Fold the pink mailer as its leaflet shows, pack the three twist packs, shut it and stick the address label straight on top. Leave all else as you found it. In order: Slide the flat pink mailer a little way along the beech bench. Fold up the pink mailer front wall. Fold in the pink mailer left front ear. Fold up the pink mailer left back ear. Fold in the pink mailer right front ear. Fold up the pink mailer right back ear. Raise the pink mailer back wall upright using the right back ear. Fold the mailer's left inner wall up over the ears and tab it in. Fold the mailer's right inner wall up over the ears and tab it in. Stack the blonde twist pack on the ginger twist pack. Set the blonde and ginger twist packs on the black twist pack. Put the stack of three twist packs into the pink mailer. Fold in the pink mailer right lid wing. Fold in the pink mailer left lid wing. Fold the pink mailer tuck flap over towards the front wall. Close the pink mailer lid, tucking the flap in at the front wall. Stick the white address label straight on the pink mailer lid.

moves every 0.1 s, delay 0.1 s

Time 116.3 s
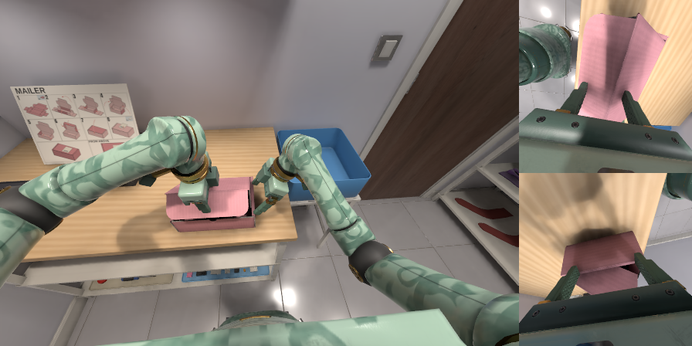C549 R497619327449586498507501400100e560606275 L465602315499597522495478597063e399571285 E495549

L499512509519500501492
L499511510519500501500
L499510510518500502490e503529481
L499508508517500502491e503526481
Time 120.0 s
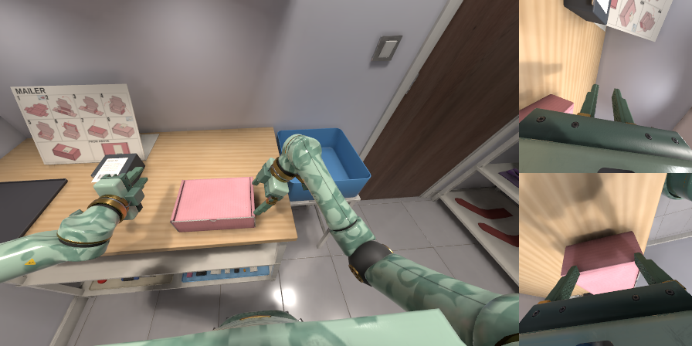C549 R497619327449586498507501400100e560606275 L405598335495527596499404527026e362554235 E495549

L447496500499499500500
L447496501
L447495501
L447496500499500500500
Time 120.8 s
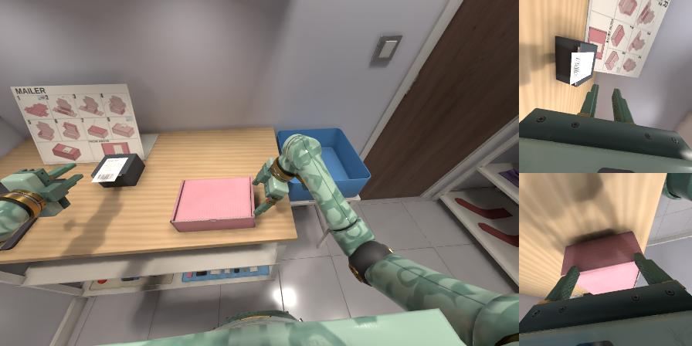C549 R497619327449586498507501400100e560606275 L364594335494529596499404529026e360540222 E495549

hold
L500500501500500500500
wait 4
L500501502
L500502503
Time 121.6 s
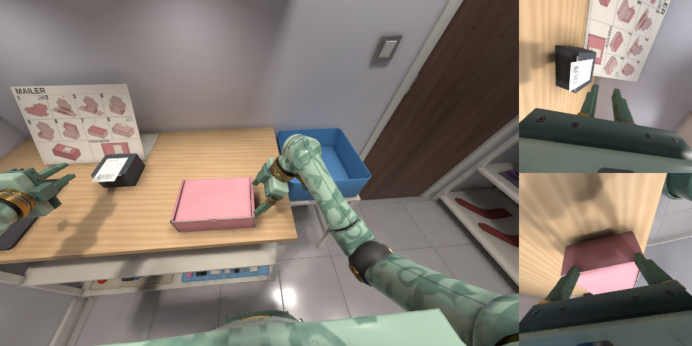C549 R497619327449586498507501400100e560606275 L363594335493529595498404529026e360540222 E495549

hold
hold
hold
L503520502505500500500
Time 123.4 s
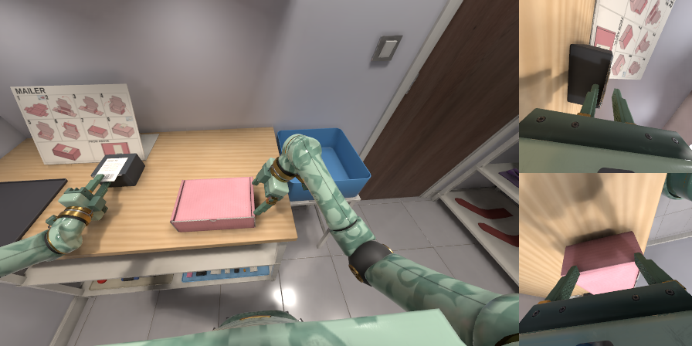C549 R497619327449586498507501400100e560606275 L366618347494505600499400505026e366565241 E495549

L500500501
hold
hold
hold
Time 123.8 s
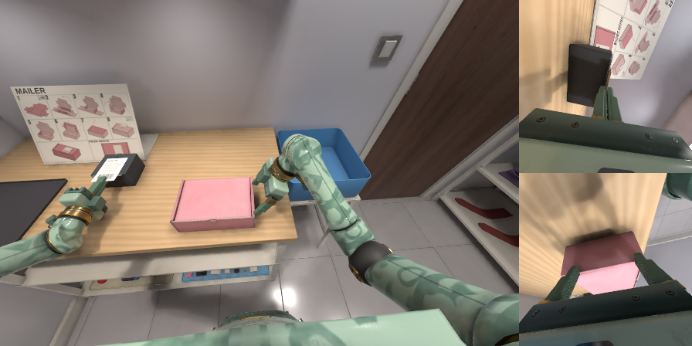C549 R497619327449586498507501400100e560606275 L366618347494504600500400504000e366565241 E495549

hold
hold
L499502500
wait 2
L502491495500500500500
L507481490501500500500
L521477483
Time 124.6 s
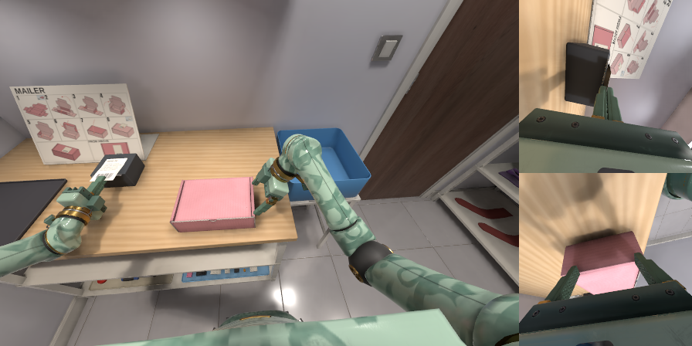C549 R497619327449586498507501400100e561606275 L368614345494504600500400504000e364562238 E495549

L534479483
L544486485
L548495487
L550499488500501500500
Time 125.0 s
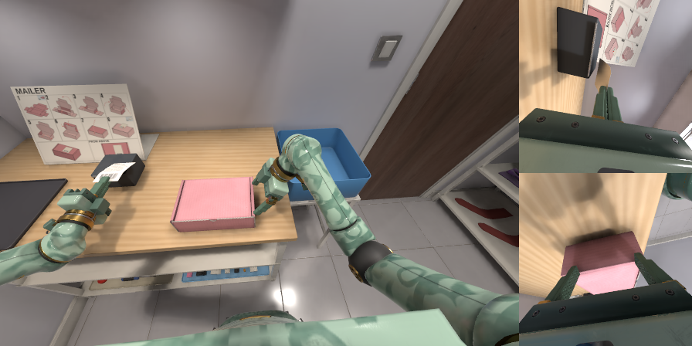C549 R497619327449586498507501400100e560606275 L385608337494504600500400504000e363559234 E495549

L551499488
L551499488e505513509
L551500488499500500500
L550499489
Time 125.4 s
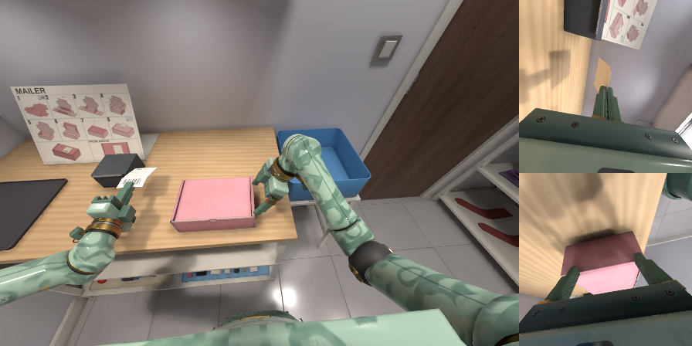C549 R497619327449586498507501400100e560606275 L407607331494504600500400504000e365565237 E495549

R498507500 L551500488
R498494500499500496500 L551500488
R495480501499500494485 L550500489e518530515
R483476503501500491500 L551500489499501500500e522531516
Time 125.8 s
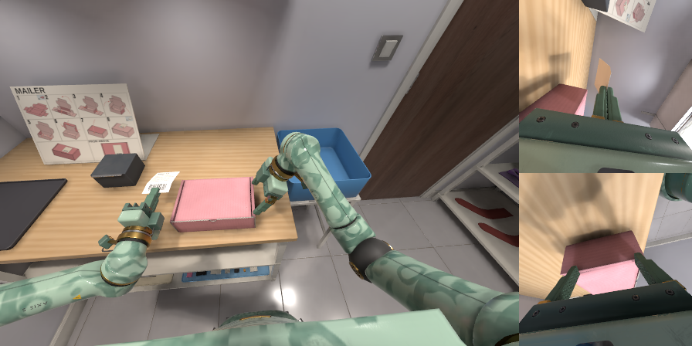C549 R496615326453588497507500400091e561603279 L429607325494505600500400505000e371577242 E495549

R472483503502500489471 L552500489e526534515
R466488503502501487500 L552501490499500499500e532537514
R466489503502501487477 L551502491499500499500e536536514
R466489503502500488500 L552503492499500500500e539534512
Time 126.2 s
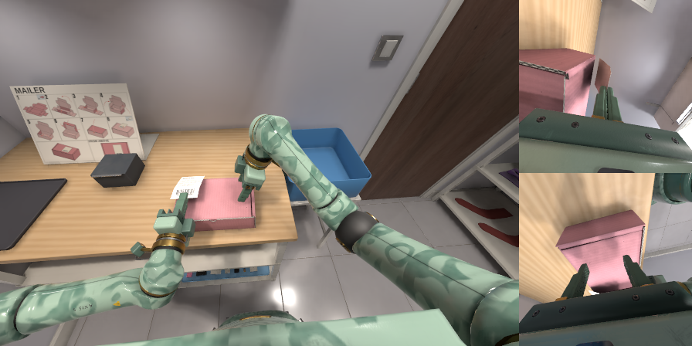C549 R483609328469595500506502400039e550593290 L451607321494507600499400507000e385592248 E495549

R466489502502500488461e468466521 L550504492498501500500e541531510
R466489502502500488500e468461520 L539510493496501500500e533523506
R468490503503500488500e468460515 L526516495494500500500
R479493502502500493500e479474508 L513512497
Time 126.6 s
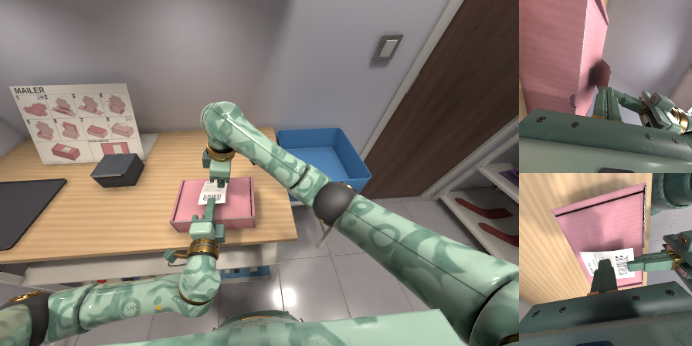C549 R469605330488599502506503400000e535577298 L467611318494512599499401512000e399603251 E495549

Re494491502 L504504499
R500499499
hold
hold
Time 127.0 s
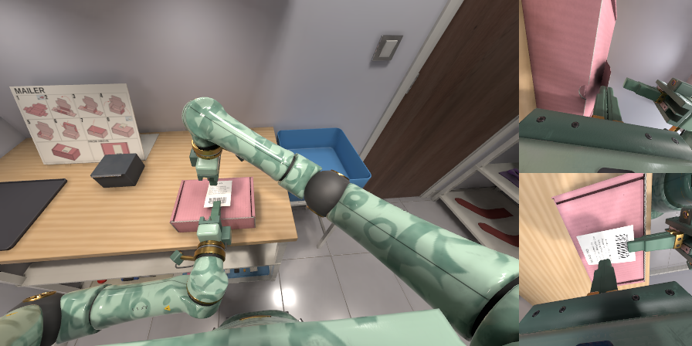C549 R467604330489599503506504400000e533574299 L468613318494513599499401513000e400603251 E495549

hold
L500499499
R500499499
hold
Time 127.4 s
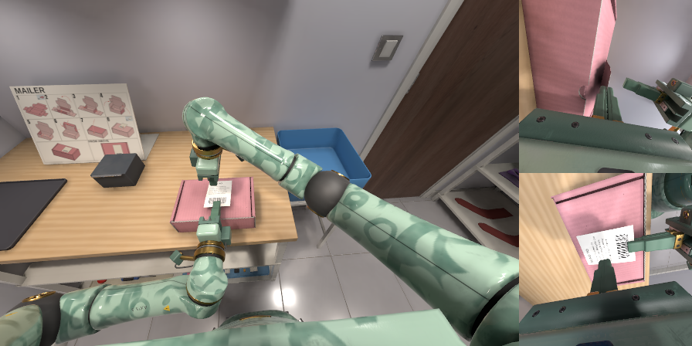C549 R467604330489599503506504400000e533574299 L468613318494513599499401513000e400603251 E495549

hold
hold
R500510500 L501499496500501500500
R501519501 L502499494500502500500
R501523501 L502500495
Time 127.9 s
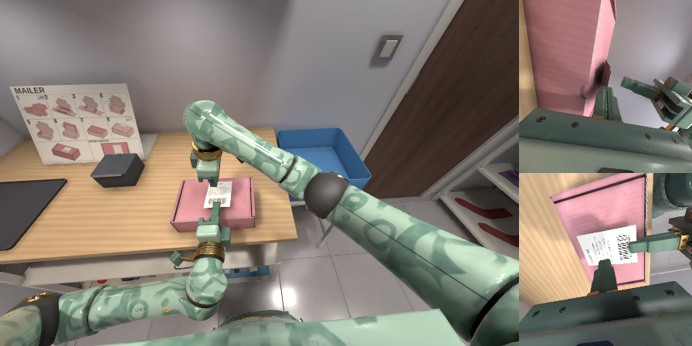C549 R467608330489599503506503400000e533576298 L469612317496513599499401513000e400603250 E495549

R501522501
R500518500 L500500501
R500512500
R500510499 L500500501
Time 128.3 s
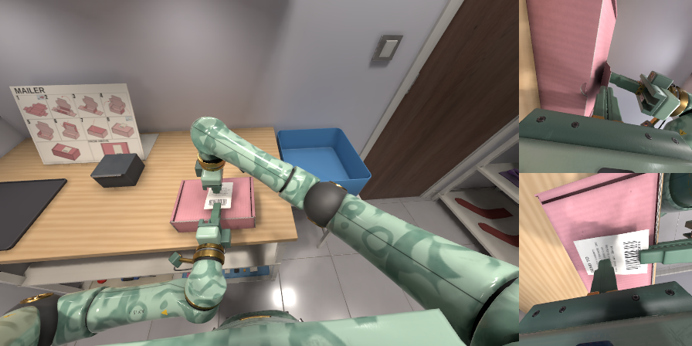C549 R467616331489599503506503400000e534580295 L469613317496513599499401513000e400603250 E495549

R500509499
R500508500
hold
hold
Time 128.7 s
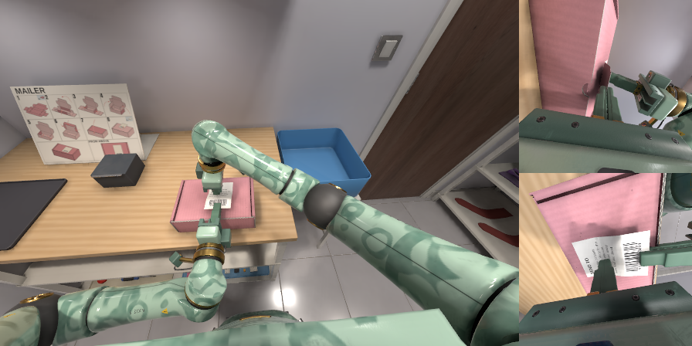C549 R467617331489599503506503400000e533580295 L469613317496514599499401514000e400603250 E495549

L500495499501500500510
L500493497
L497494489
L491496482500500500520
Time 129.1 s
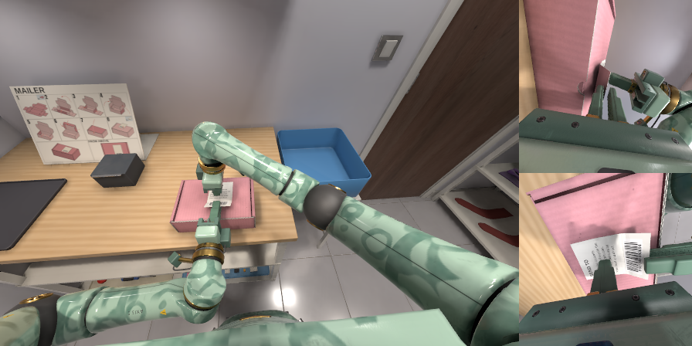C549 R467618331489599503506503400000e533581295 L468611315496514599499401514010e399603249 E495549

L475499487501500500500
R501500499 L459500496502499500500e463476489
R501495499 L451501500502499500500e459469490
R500490502 L451500501e460466487
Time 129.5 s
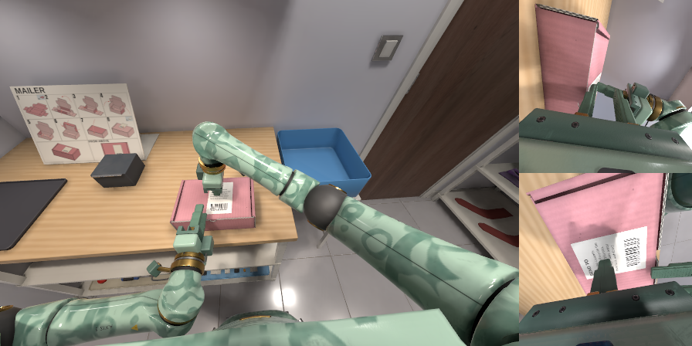C549 R467617330489599503506503400000e534581295 L453611312495512599499401512030e386594244 E495549

R499491514 L451500501502499500500e464464485
R498497524 L450500501e468463484
R499506518 L451501501502499500500e472463484
R500511507 L451500501
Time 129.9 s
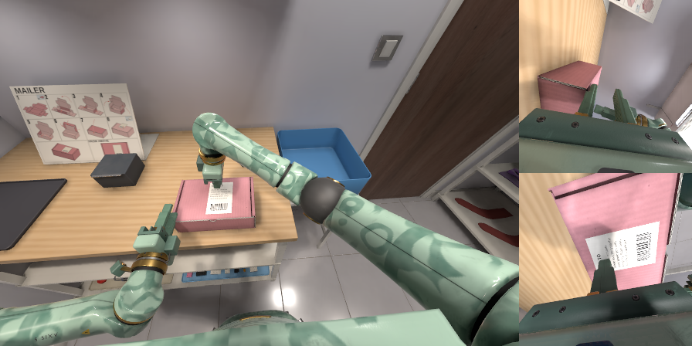C549 R467616337489599502506503400000e531576296 L433611312495510599499400510030e372578237 E495549

R501508500 L451499503
R501502499 L452499505
R501496500 L452499508
R501490497 L455498509
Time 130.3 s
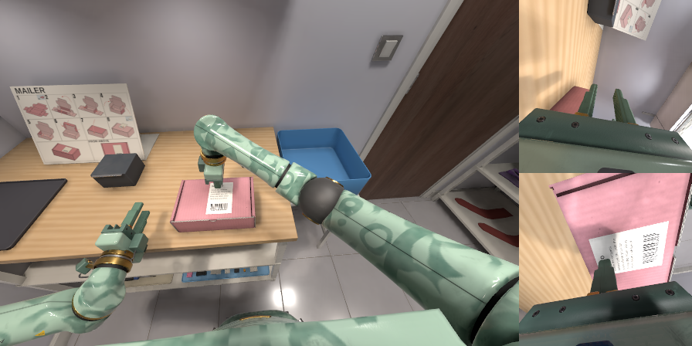C549 R467617338489599503506503400000e531577296 L412611315495509599499400509030e364563231 E495549

R501491485 L472498505
R502497472
R503501467 L500499500
R503502468e508516492
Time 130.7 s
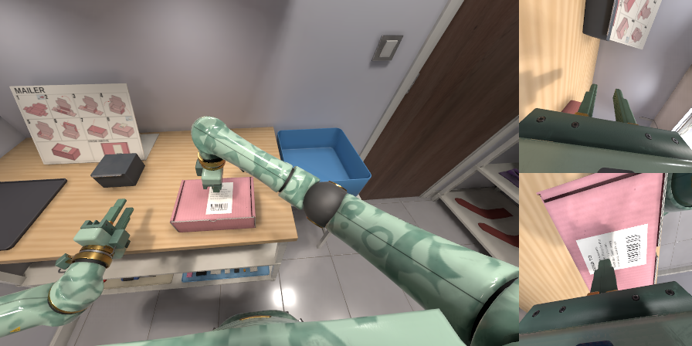C549 R467615328489599503506504400000e535581295 L404610316495509599499400509030e362559229 E495549

R501507480e503513492
R500511492 L500500499
R500509498
R501502500
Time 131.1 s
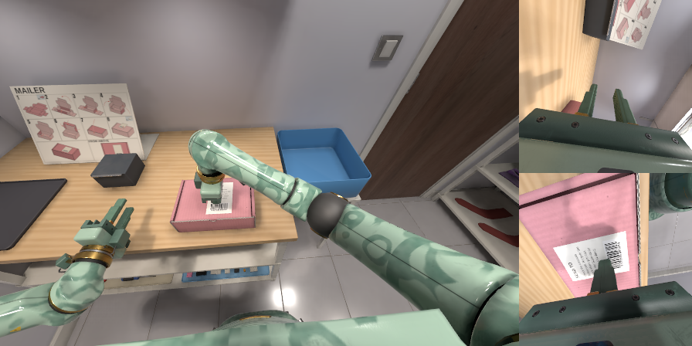C549 R467618323489599503506504400000e536585293 L404610316494509599499400509030e362559229 E495549

R501495500
R501489498
R501491486
R502499475
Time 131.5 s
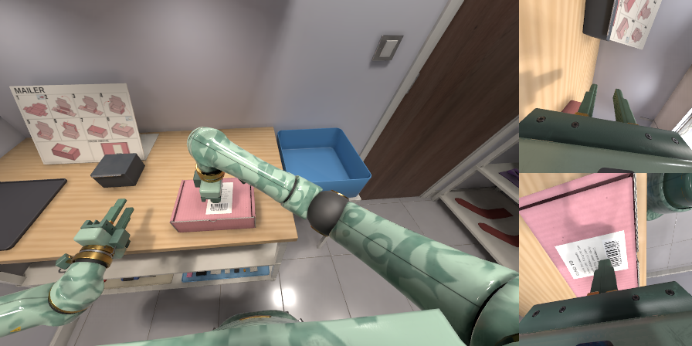C549 R468615321489599503506504400000e536584293 L404610316494509599499400509030e362559229 E495549

R502507480
R501511493
R500509499
hold
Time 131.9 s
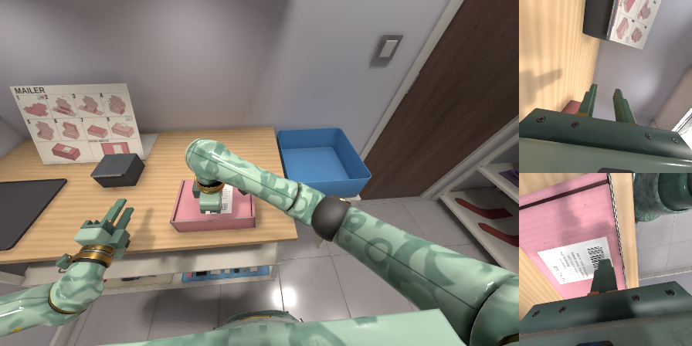C549 R468619316489599503506504400000e538587292 L404610316494509599499400509030e362559229 E495549

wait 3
L501500500
hold
L501500500
hold
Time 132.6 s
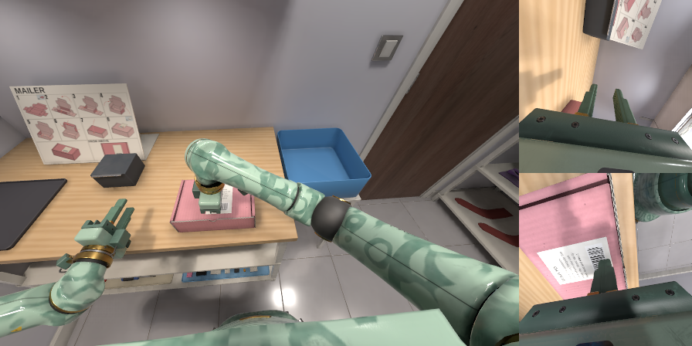C549 R468619316490599503506504400000e538587292 L405610317494509599499400509030e362559229 E495549

hold
hold
R502482500
R506465501500501500540
R520465504500500501540
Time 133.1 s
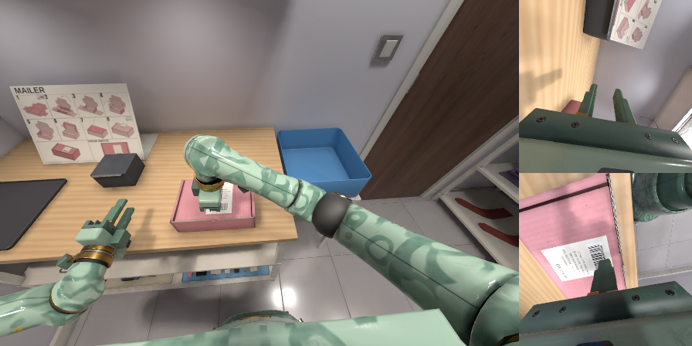C549 R469611316490599503506504400000e539583295 L405610316494509599499400509030e363559229 E495549

R535476507501500502540
R543484509501500502539
R545487509501500502500
R545488509
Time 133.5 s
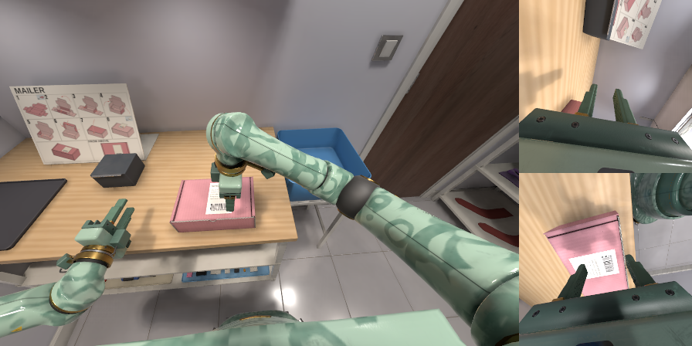C549 R485603319486599505506506400070e556579301 L405610316495509599499400509030e362559229 E495549

R545488509501500501500e543496501
R545489509501500502500e541498497
R546489509e542497495
R546489509500500501500e541495494
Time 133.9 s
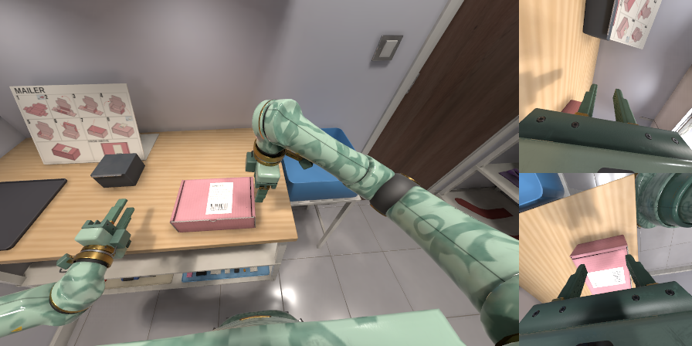C549 R504599323484598507505508400070e574578300 L405610316495509599499400509030e362559229 E495549

R543489508501500501500e538495492
R527493505501500501500
hold
R501499500
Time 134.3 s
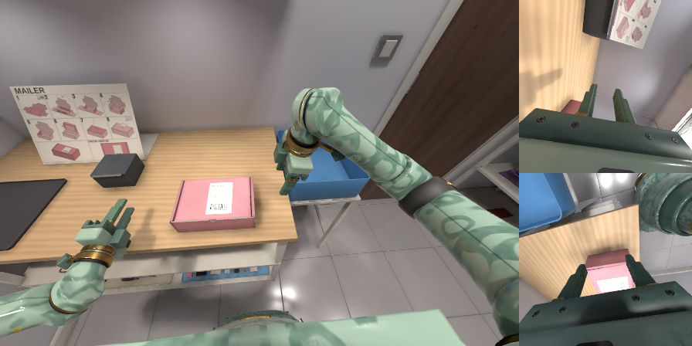C549 R516596325482598508505509401070e584577297 L405610316494509599499400509030e362559229 E495549

hold
hold
hold
hold
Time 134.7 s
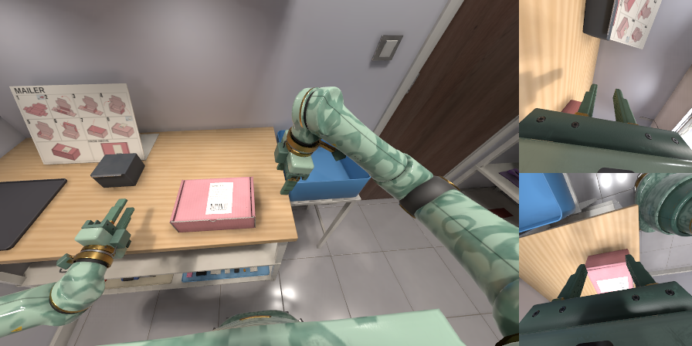C549 R516596325482598508505509401070e584577297 L405610316494509599499400509030e362559229 E495549

hold
hold
hold
hold
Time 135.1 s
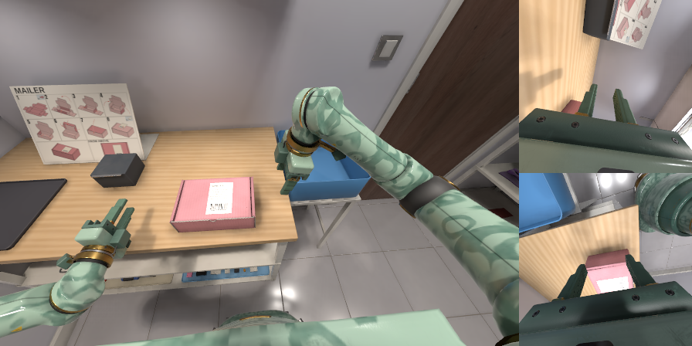C549 R516596325482598508505509401070e584577297 L405610316494509599499400509030e362559229 E495549

hold
hold
hold
hold
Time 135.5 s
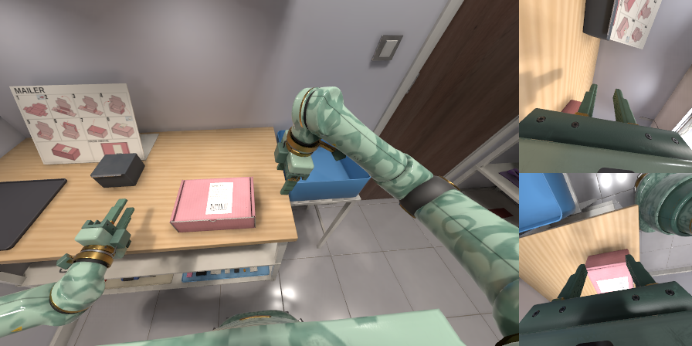C549 R516596325482598508505509401070e584577297 L405610316494509599499400509030e363559229 E495549

done
